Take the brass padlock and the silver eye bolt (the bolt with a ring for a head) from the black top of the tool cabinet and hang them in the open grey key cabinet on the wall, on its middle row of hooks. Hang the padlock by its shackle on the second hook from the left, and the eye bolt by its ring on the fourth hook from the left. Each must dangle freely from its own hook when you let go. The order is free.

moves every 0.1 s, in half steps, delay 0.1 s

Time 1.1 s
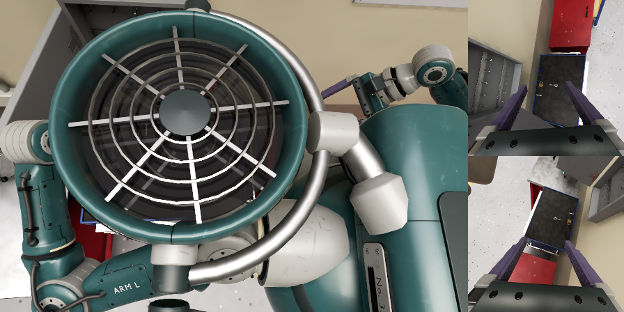C571 R571641317443582493474491596080e644614290 L471640304538584538525530408080e458612232

hold
R500502500 L500502500
R500508500e500508500 L500508500e500508500
R500518500e500518500 L500518500e500518500
R500528500e500528500 L500528500e500528500
R500536500e500536500 L500536500e500536500
R500542500e500542500 L500542500e500542500
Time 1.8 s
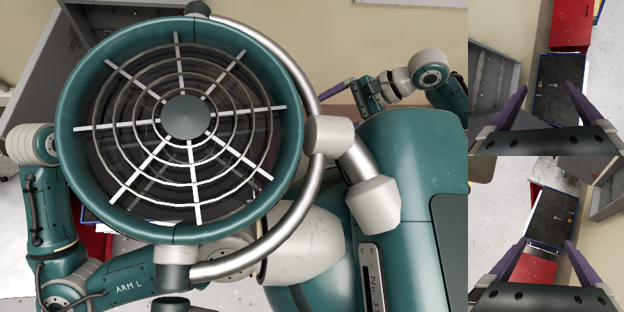C571 R571645317443582493474491596080e644619290 L471645304538584538525530408080e458618232

R500550500e501548497 L500550500e502546499
R500552500e501546497 L500552500e502546496
R500548500e502544499 L500548500e502544499
R500542500e500542500 L500542500e500542500
R500540500e500542500 L500540500e500542500
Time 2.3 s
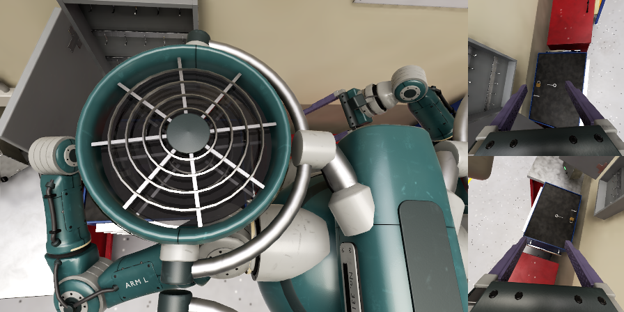C571 R571658317443582492474491596080e645631289 L471657304538584538525530408080e459629231

R500542500e500542500 L500542500e500542500
R500542500e500542500 L500542500e500542500
R500540500e500540500 L500540500e500540500
R500538500e500540500 L500538500e500540500
R500540500e500540500 L500540500e500540500
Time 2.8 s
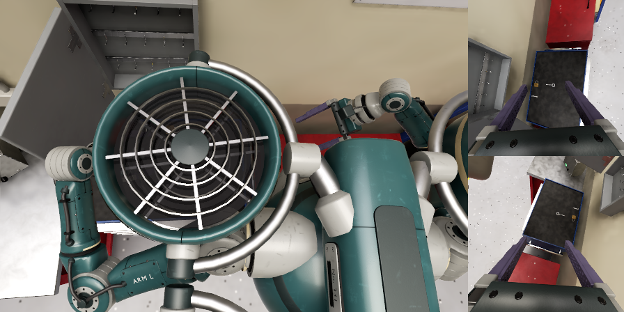C571 R571668317443582493474491596080e645641289 L471668304538584538525530408080e459640231

R500540500e500540500 L500540500e500540500
R500540500e500540500 L500540500e500540500
R500540500e500540500 L500540500e500540500
R500538500e500540500 L500540500e500540500
R500540500e500540500 L500540500e500540500
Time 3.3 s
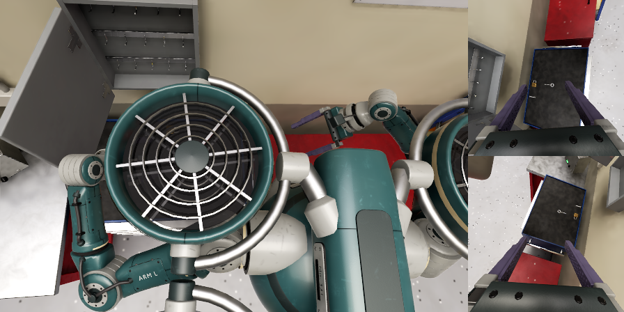C571 R571679317443582493474491596080e645652289 L471678304538584538525530408080e459650231

R500538500e500540500 L500538500e500540500
R500538500e500538500 L500538500e500540500
R500538500e500538500 L500538500e500538500
R500538500e500538500 L500538500e500538500
R500540500e500540500 L500540500e500538500
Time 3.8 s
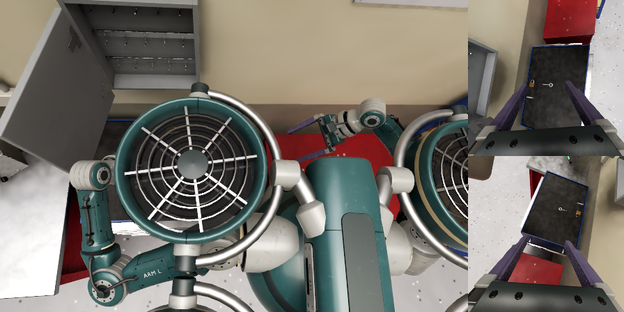C571 R571689317443582493474491596080e645662289 L471688304538584538525530408080e459660231

R500542500e500540500 L500540500e500540500
R500542500e500540500 L500542500e500540500
R500538500e500538500 L500538500e500540500
R500536500e499538503 L500538500e500538500
R500538500e499540503 L500538500e500540500
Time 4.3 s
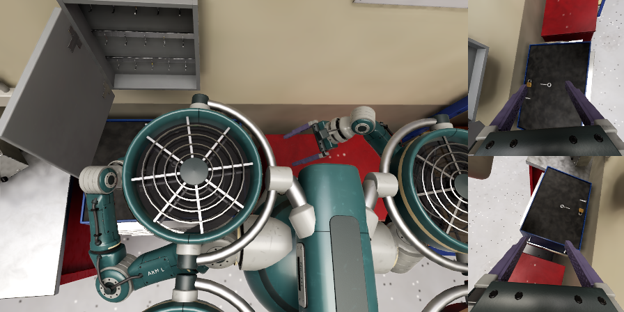C571 R571698317443582492474491596080e645670289 L471697304538584538525530408080e459668231

R500540500e500542500 L500540500e500542500
R500542500e500542500 L500542500e500542500
R500538500e499540503 L500538500e498540501
R500528500e498534504 L500528500e498536504
R500518500e499524503 L500518500e498526504
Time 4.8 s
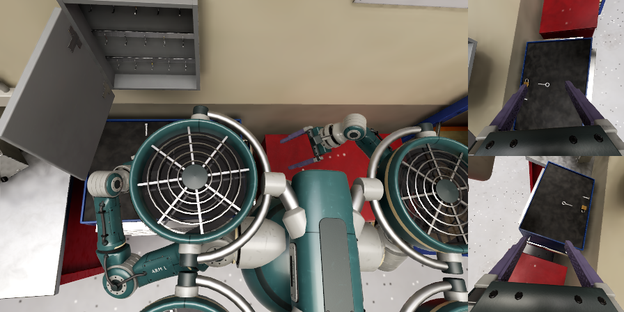C571 R571708317443582493474491596080e645680289 L471708304538584538525530408080e459679231

R500510500 L500508500
hold
L500502500
hold
hold
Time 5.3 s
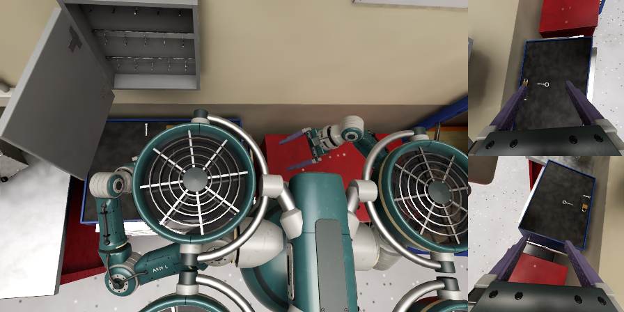C571 R571711317443582493474491596080e644683290 L471710304538584538525530408080e458682232

L500510500503494498460
L499522498507488496460
R500500500 L497538499512480492460
L497550502516474488500
L497566507519466485460
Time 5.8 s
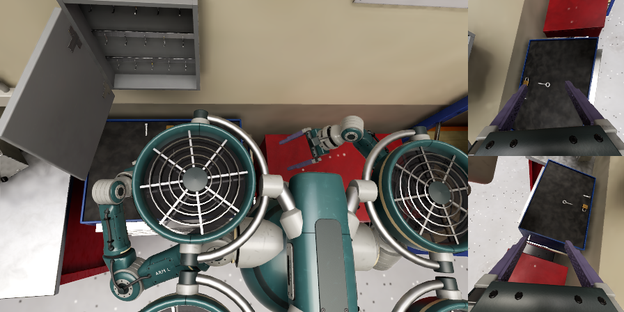C571 R571711317443582493474491596080e644683290 L471715304537580547536534413071e464689225

L497576514521458484467
L498586523520454483500
L497590533518454479500
L496594543515454479500
L498594549511454481500
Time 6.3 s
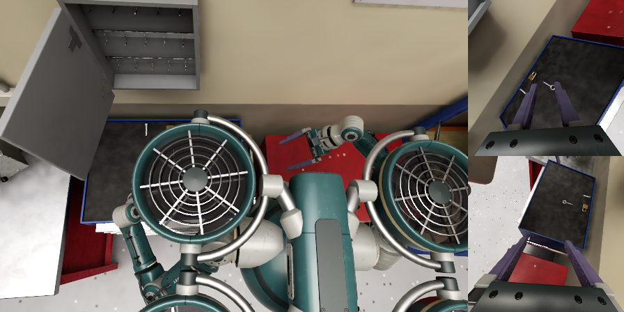C571 R571711317443582493474491596080e644683290 L470736310527565571570538439034e483705219

L498594553508452479500
L497590559505454478500
L497588562501454476500
L496586564498456475500
L495584563497456473500
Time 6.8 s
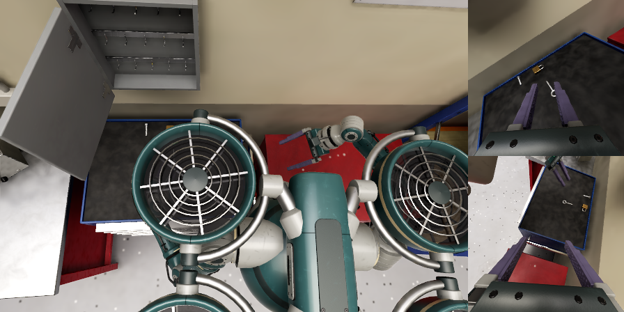C571 R571711317443582493474491596080e644683290 L470760325507557582594523475034e497717232

L496578560497460473500
L496566550498468475500
L495554541499474479500
L496538527499480487500
L497526518500486493500
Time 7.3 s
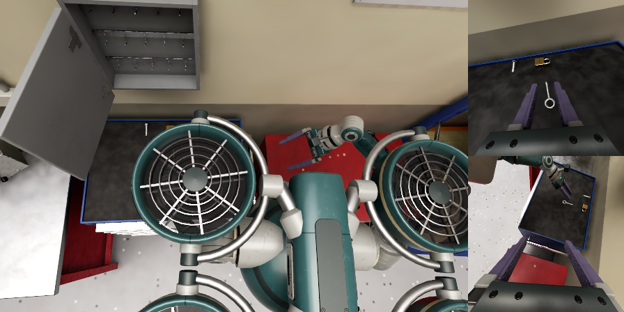C571 R571711317443582493474491596080e644683290 L469777338496558582600503503034e503721249

L497512507501494497500
L498504501
hold
hold
hold
L499516506
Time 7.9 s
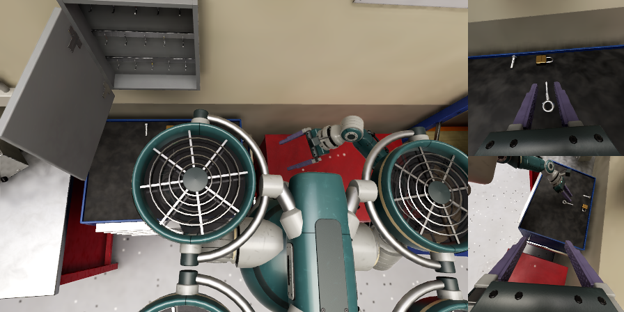C571 R571711317443582493474491596080e644683290 L469779340494558582600500508034e503721250

L498532511
L498546515
L499550513
L498540508499498498500
L499528503
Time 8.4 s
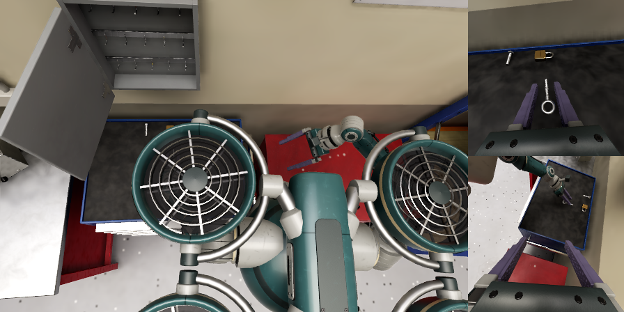C571 R571711317443582493474491596080e644683290 L469789342494557582600500508034e499719260

L500514500500500500500
hold
L500502500
L500502500500500500466
hold
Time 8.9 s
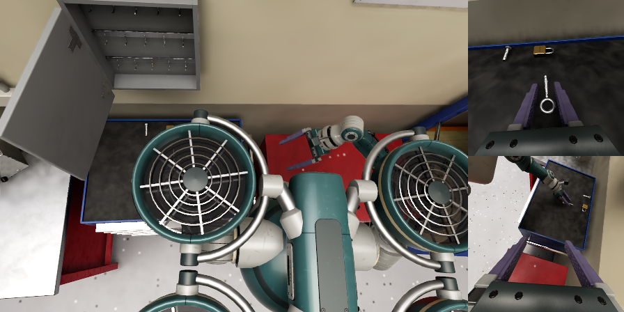C571 R571711317443582493474491596080e644683290 L469791342494557582600500508034e499719263

L500500500
hold
hold
hold
hold
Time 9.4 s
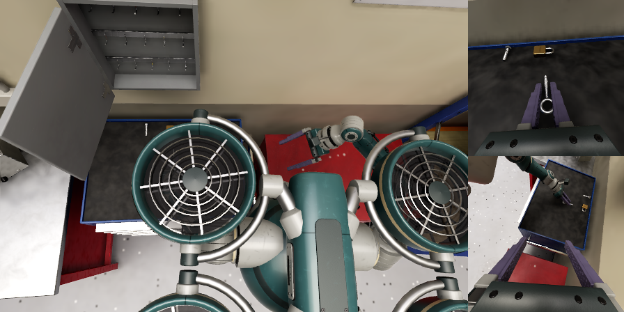C571 R571711317443582493474491596080e644683290 L469791343494557582600500508009e499719263

hold
hold
hold
R500496500 L500496500
R500482500e500484500 L500482500e500484496
R500464500e500466500 L500464500e500466496
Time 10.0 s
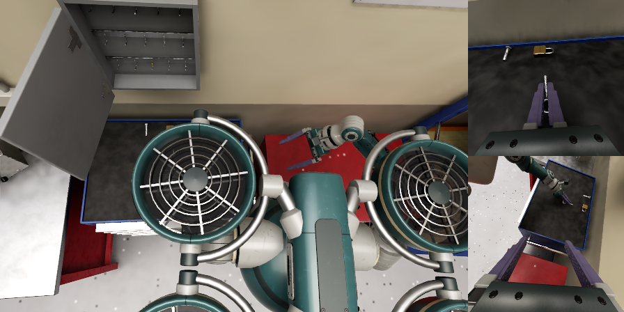C571 R571709317443582492474491596080e644682290 L469790342494557582600500508007e499718262

R500452500e500452500 L500450500e502456492
R500448500e499450503 L500446500e503458486
R500452500e499454503 L500450500e502460492
R500462500e500460500 L500460500e501458502
R500476500e500470496 L500474500e498458515
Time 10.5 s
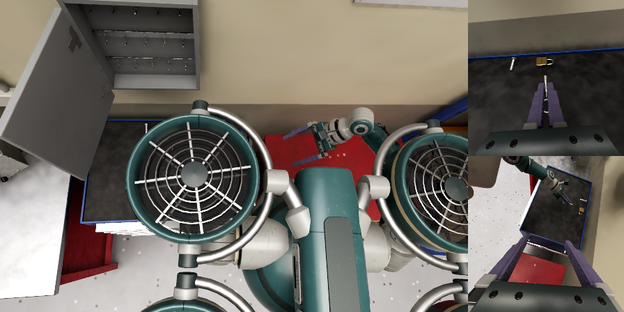C571 R571697317443582493474491596080e644670290 L469778342494557582600500508007e499707260

hold
hold
hold
hold
hold
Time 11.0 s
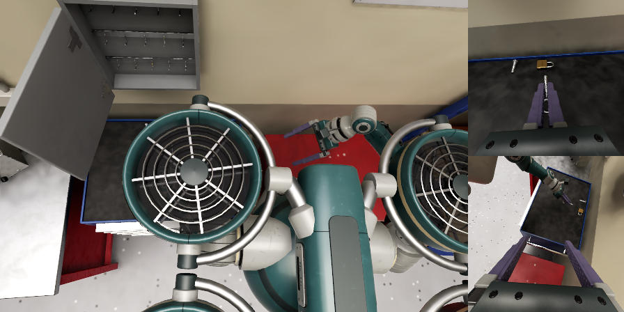C571 R571696317443582493474491596080e644669290 L469776342494557582600500508007e499704262

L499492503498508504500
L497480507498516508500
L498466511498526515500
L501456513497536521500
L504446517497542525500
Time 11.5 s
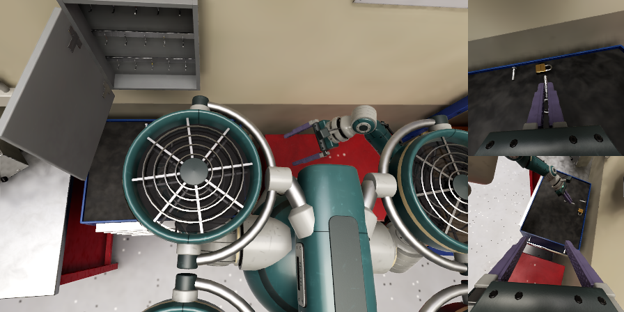C571 R571696317443582493474491596080e644669290 L469770345502559581599510491007e495704259

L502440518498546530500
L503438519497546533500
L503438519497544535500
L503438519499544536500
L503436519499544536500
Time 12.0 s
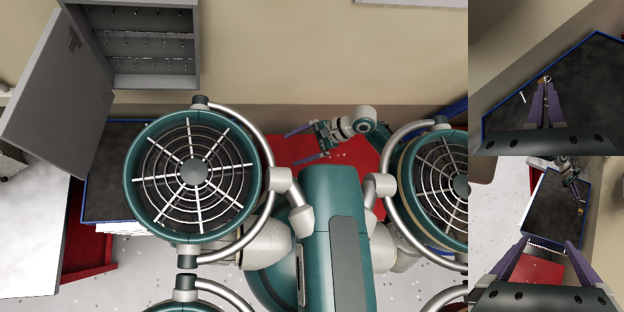C571 R571696317443582493474491596080e644669290 L469755349515564576581536454000e486701257

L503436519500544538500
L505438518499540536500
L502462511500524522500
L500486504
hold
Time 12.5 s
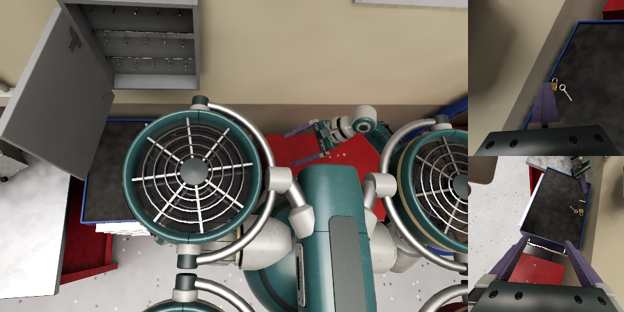C571 R571696317443582493474491596080e644669290 L470743353519568571555552435000e479697259

L500500500500500500500
L500498500500500500534
L497494499501498494500
L495486496501496487500
L491470494502492477500
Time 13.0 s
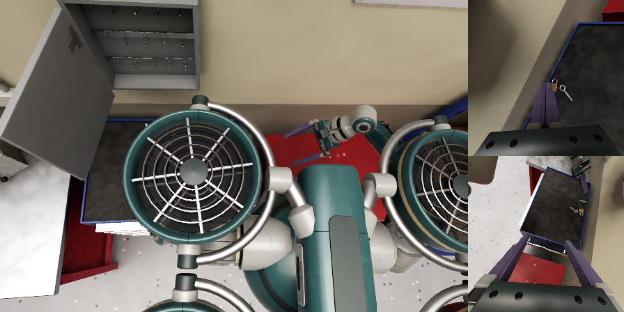C571 R571696317443582493474491596080e644669290 L469742352521567571558550436009e479696259

L487456494504488469500
L486442497501482461500
L487434501497478454500
L487428509494474454500
L489428512492470458500
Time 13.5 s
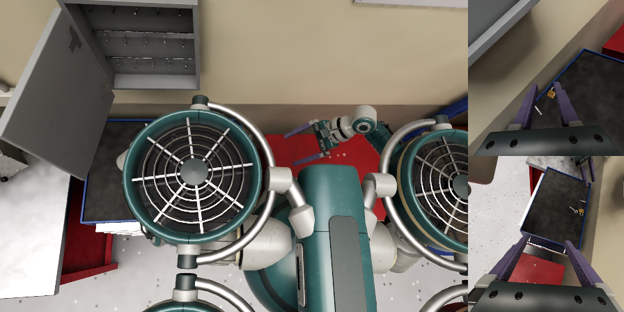C571 R571696317443582493474491596080e644669290 L466727352530559575581525448034e476694259

L493438514489470464500
L494446516491474470500
L497460514493480478500
L499474510496486486500
L502488506497492492500
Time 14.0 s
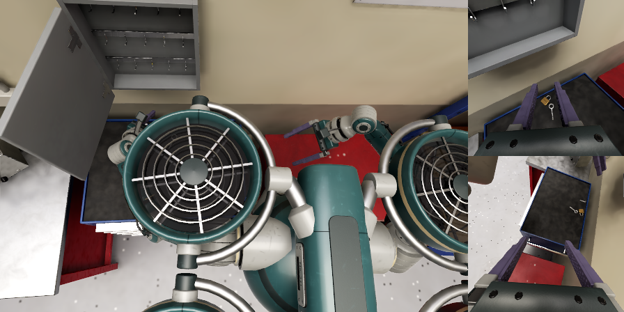C571 R571696317443582493474491596080e644669290 L465715355528557577594501465034e474692262

hold
L500498500
hold
hold
R500502500 L500502500
R500508500e500506500 L500508500e499506498
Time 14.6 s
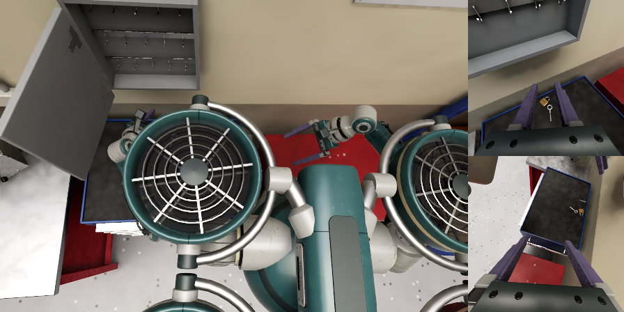C571 R571696317443582493474491596080e644669290 L465714356528557577594500466034e474692262

R500516500e500516500 L500518500e499516498
R500524500e500526500 L500526500e499526498
R500534500e500536500 L500534500e500536500
R500542500e500542500 L500542500e500542500
R500550500e501548497 L500550500e502546499
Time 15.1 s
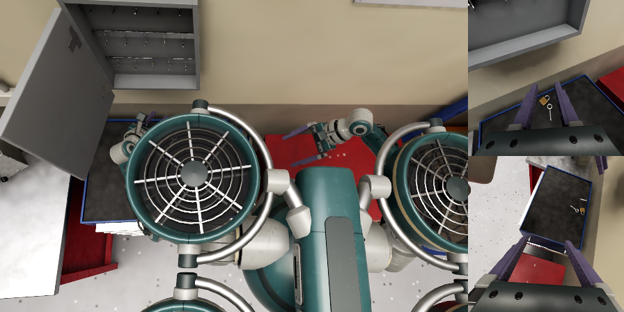C571 R571702317443582493474491596080e644676290 L465720356528557577594500466034e474699262

R500554500e501548497 L500554500e503546501
R500550500e501546497 L500550500e503546501
R500544500e500544500 L500544500e500544500
R500544500e500544500 L500544500e500544500
R500542500e500544500 L500544500e500544500
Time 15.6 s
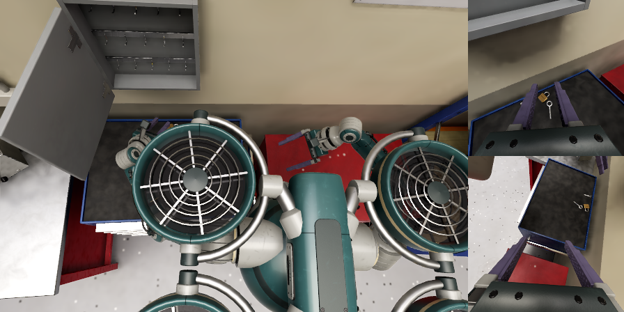C571 R571714317443582492474491596080e644686289 L465732356528557577594500466034e474709262

R500544500e500544500 L500544500e500544500
R500544500e500544500 L500544500e500544500
R500544500e500542500 L500542500e500544500
R500544500e500544500 L500544500e500544500
R500542500e500544500 L500542500e499544498
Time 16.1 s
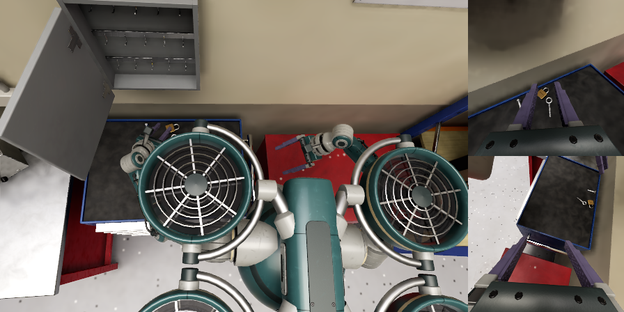C571 R571727317443582493474491596080e645700289 L465745356528557577594500466034e475722262

R500542500e500544500 L500544500e499544498
R500544500e500544500 L500546500e500544500
R500544500e500544500 L500544500e500544500
R500544500e500544500 L500542500e500544500
R500542500e500544500 L500542500e500544500
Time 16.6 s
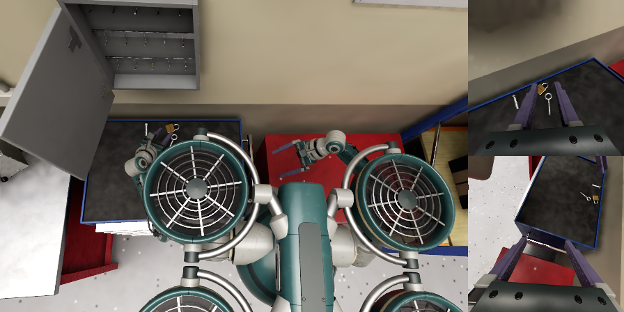C571 R571738317443582493474491596080e645711289 L465756356528557577594500466034e474734262

R500542500e500544500 L500544500e500544500
R500544500e500544500 L500544500e500544500
R500546500e500544500 L500546500e500544500
R500544500e500542500 L500544500e500544500
R500542500e500544500 L500542500e500544500
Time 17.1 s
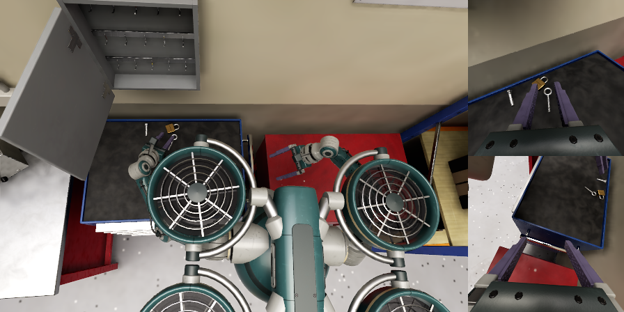C571 R571749317443582492474491596080e645722289 L465768356528557577594500466034e474745262

R500544500e500544500 L500544500e500544500
R500542500e500542500 L500542500e500542500
R500536500e499538503 L500536500e497540499
R500526500e498534504 L500526500e497536499
R500516500e499522503 L500516500e497524499
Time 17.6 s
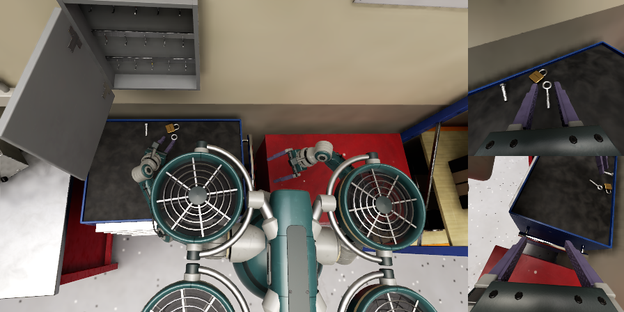C571 R571760317443582493474491596080e644733290 L465778356528557577594500466034e474756262

hold
hold
L500504500
L500518504
L504534509
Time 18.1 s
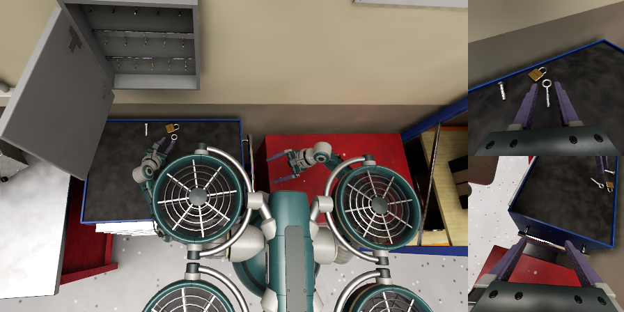C571 R571761317443582493474491596080e644734290 L465780356528557577594500466034e474757262

L506548513
L507554515
L504544509
L500530504
L498514501
